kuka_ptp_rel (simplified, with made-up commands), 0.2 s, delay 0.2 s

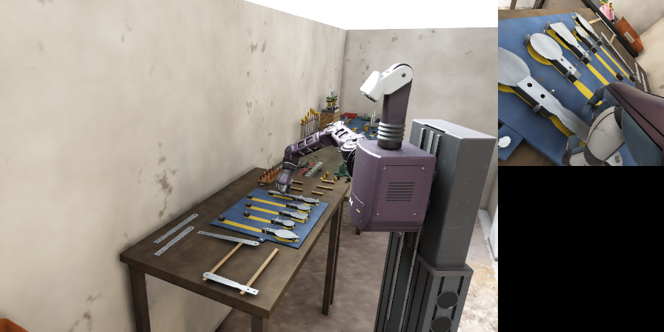R joints 71 99 -109 65 148 -70 -119, 236 -556 843, 1 -3 -100, 48 87 -2, 20, tips 14 16 91, 15 60 91, 5 37 58, -9 35 50, -18 34 46. Torso joints 645. Base. Camera 452 850 1462, -3 -95 -32, -100 3 1

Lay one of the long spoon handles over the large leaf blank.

PTP_REL {A1 0.22, A2 1.56, A3 3.00, A4 1.93, A5 -2.67, A6 -1.09, A7 2.69}
GRIP(20.8)
SET_little({little_x -0.2, little_y 0.0, little_z 1.1})
